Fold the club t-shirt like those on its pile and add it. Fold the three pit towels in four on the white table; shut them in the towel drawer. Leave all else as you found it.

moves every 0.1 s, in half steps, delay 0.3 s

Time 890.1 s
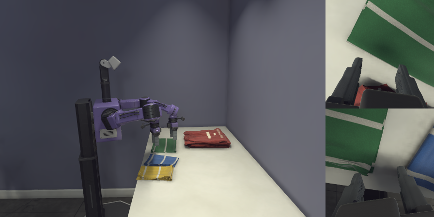C512 R482646621500600502530502405053e482566540 L516643637500600502474498596053e459581698

R498520525502538500500 L501532463500534500500
R498516519502528500500 L499526471500526500500
hold
R499504506
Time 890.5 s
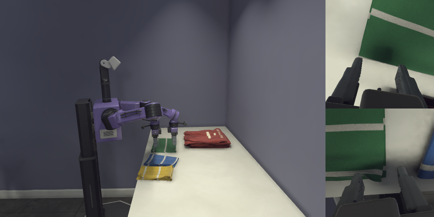C512 R482650627500600503503503400053e484566545 L516649629500600503498497600053e460587690

R500500502500502500500
hold
hold
R504532501e507524504 L496532499
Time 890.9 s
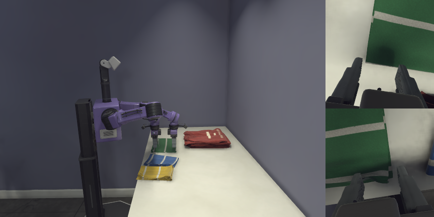C512 R481652628500600504494504400053e485566548 L516652627500600504506496600053e460589686

R507560503e513540509 L493560497
R507562503 L493562497
R502542501 L496542499
R500522500 L498522500
R496514501 L498514500
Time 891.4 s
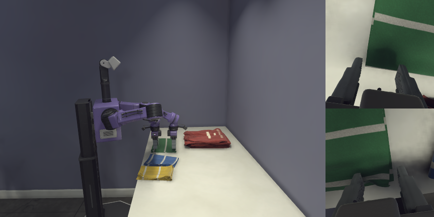C512 R482656629500600504493504400053e486569549 L516656626500600503506497600053e460591686

R498514500 L500512500
R498514500 L500514500
hold
hold
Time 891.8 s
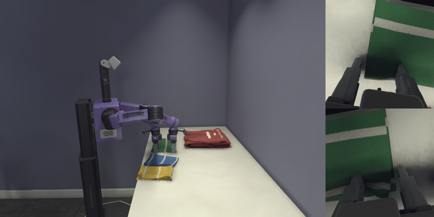C512 R482662629500600504493504400053e487572550 L515662626500600503506497600053e459594686

hold
hold
R499502504500500500492 L501502504500502500492
R499502506500500500484 L500502508500502500484
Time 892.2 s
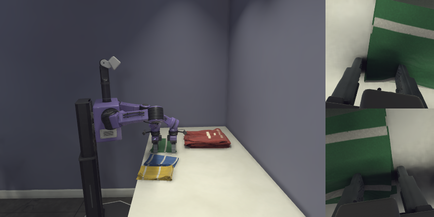C512 R482663629500600504493504400053e487573551 L515663626500600503506497600053e459594685

R500502510 L501502512
R500502510500500500492 L501502512500500500492
R501502512 L503502512
R503502512500500500493 L503502512500498500493e498508511
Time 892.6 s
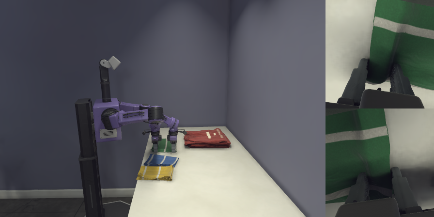C512 R482663629501600504493504400037e488573551 L515663627500600503507497600037e459594686

R503502512 L503502512
R503502512498500500492 L501502512500500500492
R501504512 L501502512
R501504512500500500494 L501504512500500500495
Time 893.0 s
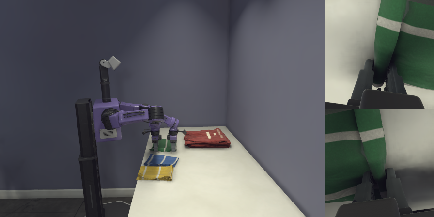C512 R482663631501600504494504400021e488573553 L515663628500600504507496600022e459594687

R501504512 L501504512
R500504510500502500494 L503504512500500500495
R502504510500500500494 L503504512
R502504508500500500495
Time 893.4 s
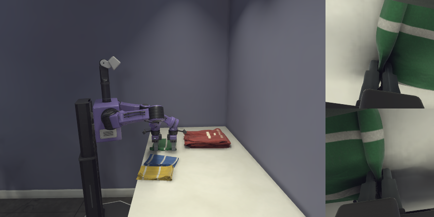C512 R482663633500600503494503400011e488573555 L516663630500600504507496600008e459595689

R501504506500500500495
R500504502500500500495 L501504504
hold
hold
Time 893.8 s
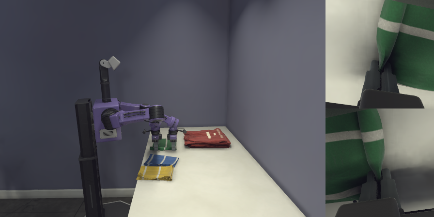C512 R482663634501600504494504400009e489573557 L516663632500600503507497600006e459595691

hold
R501492506 L502492508
R502480510498500500500e500494508 L503480512498500500500
R503464520496500501500e500484516 L503462522
R503450528e499478521 L503450528496500501500
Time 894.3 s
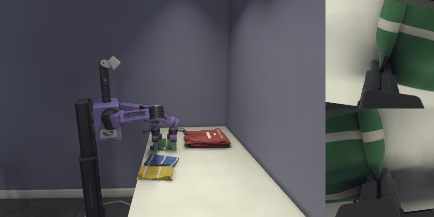C512 R482663635501600504494504400009e489572557 L516663632500600503507497600006e459595691

R502444534496500501500 L503444536
R501444541496500501500 L501446541496500501500
R502448545496500501500 L502448545
R504452550 L504452550e491480547
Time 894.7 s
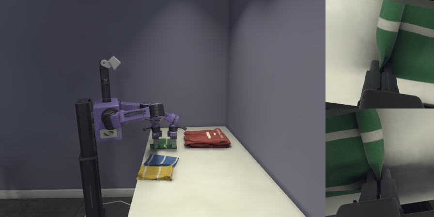C512 R483657638500600502494502400009e489570559 L516657636500600502507498600006e459592695

R503458555 L505456554e492484543
R503462557 L503462557
R504466561 L504466559
R504470561e496494552 L504470559
